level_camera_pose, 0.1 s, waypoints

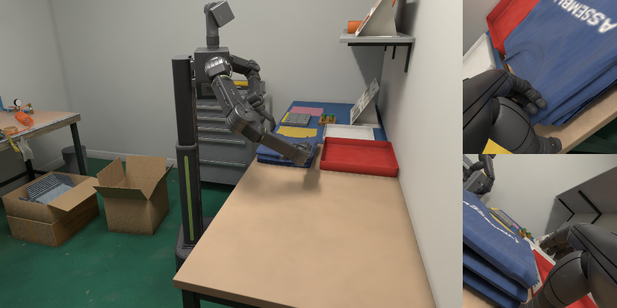R 318 608 1493, 20 77 61, 24 -64 73, 81, tips 12 -10 103, 18 89 104, 3 90 105, -11 90 102, -23 85 87. L 193 608 1901, -8 100 3, -95 -8 31, 39, tips 12 -13 105, 18 -65 106, 3 -66 105, -10 -66 102, -24 -67 92. Base. Camera 1496, -1 37 93, 100 2 0
R580652623520577561524436573081t500500500i500500500m500500500r500500500l500500500 L548652725492600503405492531039t500500500i500500500m500500500r500500500l500500500 B500500500

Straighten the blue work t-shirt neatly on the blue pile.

Ri500499500l499503498 L548659725490599503405490531040r500501500 B499499500
